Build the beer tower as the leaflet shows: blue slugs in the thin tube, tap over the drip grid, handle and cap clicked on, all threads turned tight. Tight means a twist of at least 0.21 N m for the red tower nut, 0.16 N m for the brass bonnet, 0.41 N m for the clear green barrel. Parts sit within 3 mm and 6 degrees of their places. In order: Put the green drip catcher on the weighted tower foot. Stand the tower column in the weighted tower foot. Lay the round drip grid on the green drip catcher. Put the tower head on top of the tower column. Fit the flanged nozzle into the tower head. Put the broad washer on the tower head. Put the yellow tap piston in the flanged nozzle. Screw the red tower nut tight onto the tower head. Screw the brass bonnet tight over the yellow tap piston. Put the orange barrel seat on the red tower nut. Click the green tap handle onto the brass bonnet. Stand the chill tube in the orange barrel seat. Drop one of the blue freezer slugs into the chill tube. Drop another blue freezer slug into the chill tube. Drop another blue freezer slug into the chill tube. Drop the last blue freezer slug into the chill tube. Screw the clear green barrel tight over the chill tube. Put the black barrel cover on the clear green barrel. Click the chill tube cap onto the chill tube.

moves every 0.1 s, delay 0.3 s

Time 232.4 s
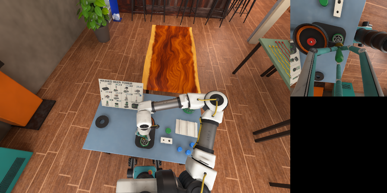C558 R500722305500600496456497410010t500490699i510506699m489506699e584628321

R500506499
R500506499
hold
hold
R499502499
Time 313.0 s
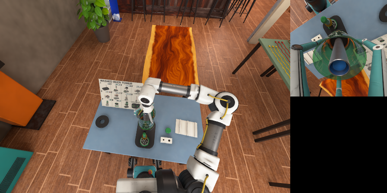C558 R504701333500600500462500593118t500437699i557534699m443535699e590622317

R500503500499557500500
R500503499500557500500m532481498
R500502499500557500500i466484498
R500502498500557500500
R501503499499557500500
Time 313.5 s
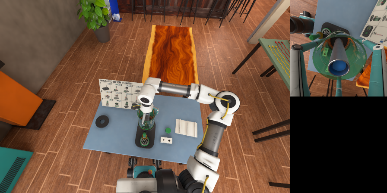C558 R503701333500600500538500592118t500437699i557534699m444535699e590620316

R501503499499545500500
R501503499499527500500
hold
hold
hold
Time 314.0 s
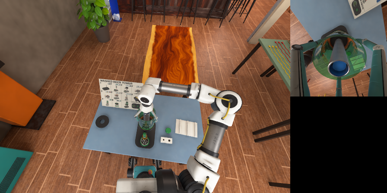C558 R504701334500600500592500538118t500437699i558534699m444535699e590616314

R501502499t501522500i467486499m529483499e500497498
R501501498500499500500t500511500i484493500m514492500e500497498
R500500498500498499500t500500499i501500500m500501500
R500499498500496500500t500499500i501500500m499501500
R500499498500492500500t500499500i501501500m499501500
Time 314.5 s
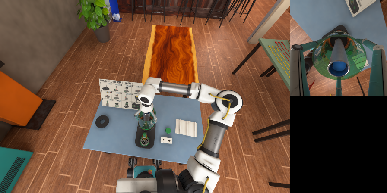C558 R504701334500600500594500534118t500436699i558534699m444534699e590615314

R500499498500476500500t500499500i501501500m499501500
R500500498500459500500t500498500i502501500m498502500
R499500499500447500500t500495500i504501500m497501500e504514505
R499499499500443500500t500496501
R498498499500442500500i501500500m498499500
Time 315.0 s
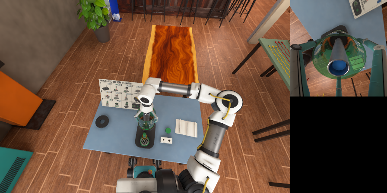C558 R504701333500600500590500544124t500433699i560536699m442535699e589615314

R498499499500442499500i498499500m499499500e503513505
R499499499500442499500t500501500
R499499499500445500500
R499499499500462500500
R499499499500481500500
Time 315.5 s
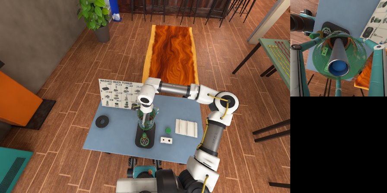C558 R503701333500600500517500598130t500429700i562536699m439535699e590621316

R499499499
hold
hold
Rt500503500i496498500m503498500
R499499499500501500500t500508500i492495500m508496500
